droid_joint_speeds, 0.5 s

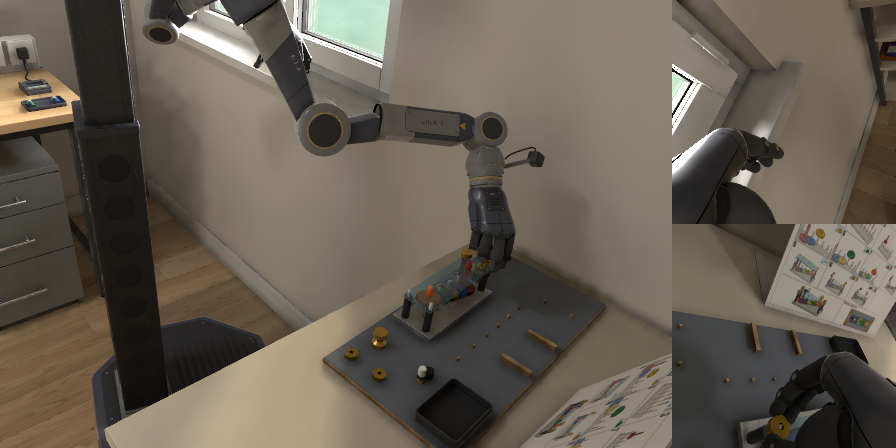R joints 33 37 -21 50 -24 -86 93, 489 -504 89, 0 0 -100, -29 -96 0, 14, tips 16 33 124, 23 62 125, 7 63 125, -9 40 62, -21 40 56. L joints -91 -39 77 137 34 -93 20, 315 178 252, -16 6 -98, -92 34 17, 96, tips 15 12 123, 21 -106 124, 4 -106 125, -13 -107 122, -28 -104 102. Torso joints 733. Base. Camera -163 -1142 671, 39 76 -53, 91 -41 8

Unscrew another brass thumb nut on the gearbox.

[0.86, -0.38, -0.53, 0.64, 0.75, 0.91, -2.07, 1.00, -0.001, -0.008, 0.002, 0.001, -0.001, 0.000, -0.002, 0.001, 0.000, 0.000, 0.000, -0.003, -0.001, 0.001, -0.005, -0.02, 0.00, 0.02, -0.01, 0.00, -0.01, 0.00, 0.00, 0.000, 0.000, 0.000, 0.000, 0.000, 0.000, 0.000, 0.000, 0.000, 0.000, 0.000, 0.000, 0.000, 0.000, 0.000, -0.001, 0.000, 0.000, 0.000]
